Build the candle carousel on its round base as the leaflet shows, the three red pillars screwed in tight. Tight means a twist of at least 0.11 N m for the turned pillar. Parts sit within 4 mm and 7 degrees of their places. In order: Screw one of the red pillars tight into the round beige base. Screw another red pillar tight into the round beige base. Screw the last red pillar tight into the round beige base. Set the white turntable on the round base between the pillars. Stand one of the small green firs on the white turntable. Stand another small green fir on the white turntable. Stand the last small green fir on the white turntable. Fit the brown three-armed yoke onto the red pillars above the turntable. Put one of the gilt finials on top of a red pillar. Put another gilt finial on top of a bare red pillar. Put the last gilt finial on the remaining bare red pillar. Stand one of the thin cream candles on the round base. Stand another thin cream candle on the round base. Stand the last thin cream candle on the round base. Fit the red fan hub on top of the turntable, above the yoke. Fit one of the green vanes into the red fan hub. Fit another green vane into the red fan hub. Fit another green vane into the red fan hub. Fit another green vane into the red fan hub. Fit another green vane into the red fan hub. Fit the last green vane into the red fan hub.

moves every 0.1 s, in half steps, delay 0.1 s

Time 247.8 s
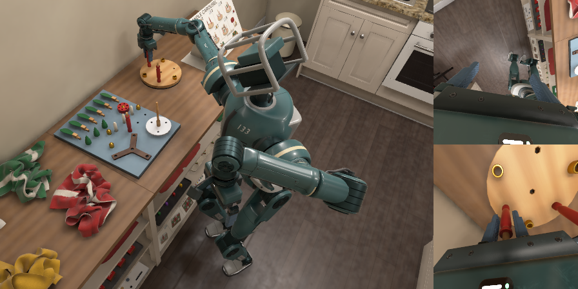C551 R430788617499600499570500429029e494717580 L517697356500600500456499590110e588666352

R499502498500408500500
R500500500501408502500
R500500500501406502500
R501500502500414500500e502506503
R500500500500448500500
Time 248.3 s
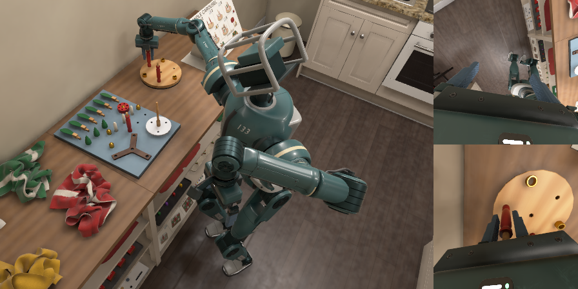C551 R430788617499600500600501510029e494716580 L517697356500600500456499590110e588666352

R499500498500482500500
hold
hold
R500500500500540500471
R500500500500578500500
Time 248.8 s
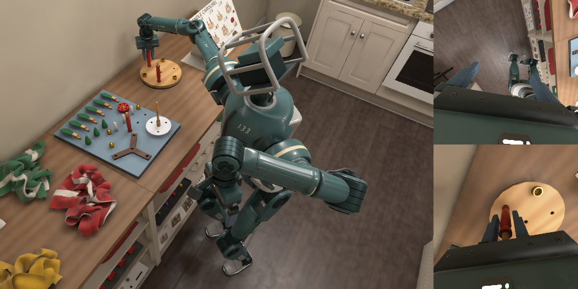C551 R431788617499600500594501533029e494717580 L517697356500600500456499590110e588666351

R500500500500592500500
R500500500500592500500
R500500500500592500500
R500500500500592500500
R500500500500592500500
